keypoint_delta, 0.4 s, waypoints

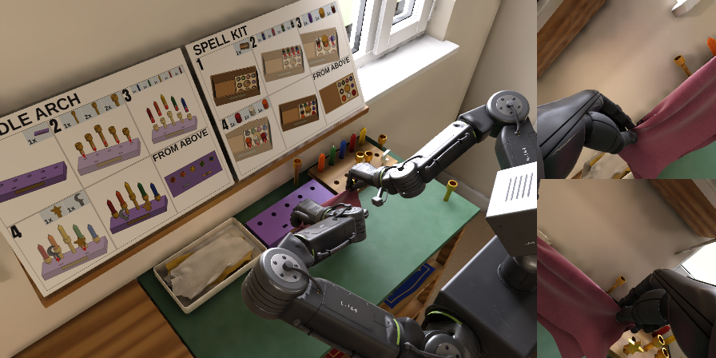R 233 910 845, -20 95 23, -62 -30 72, 0, tips 13 38 105, 19 44 106, 3 41 106, -10 33 100, -23 39 91. L 95 910 727, -20 95 24, 62 31 -72, 0, tips 13 -36 104, 17 -49 106, 4 -47 105, -11 -42 102, -23 -44 92. Base. Camera 1091, 0 72 70, 100 0 0

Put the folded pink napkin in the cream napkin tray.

R501500501503500497497498503t507543470i494472484m502486491r500500500l500500500 L502500502t506463473i498523489m501511494r500498500l500499500 B500525500
